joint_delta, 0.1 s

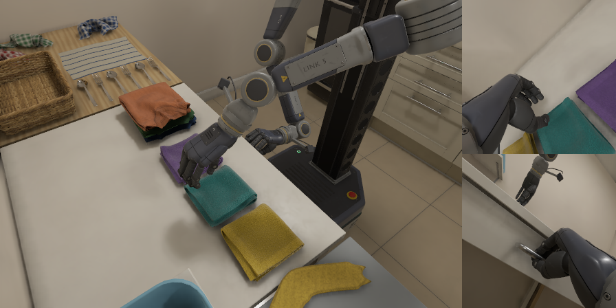R joints -17 21 -91 37 -70 -93 138, 445 30 696, 89 -1 -45, 45 0 89, 0, tips 16 43 123, 22 51 125, 6 46 124, -12 51 121, -28 59 109. L joints 24 97 -123 65 76 -28 52, 691 148 892, 10 -2 -99, -98 15 -10, 31, tips 15 -24 124, 21 -70 126, 4 -70 125, -12 -70 122, -28 -72 109. Torso joints 560. Base. Camera 892 564 1415, -40 -58 -71, -82 57 0

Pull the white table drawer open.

R501488497514494483493500t506537477i497476487m499492495r501496498l501497499 L500501500502498500502501t500500500i500500500m500500500r500500500l500500500 B500500500
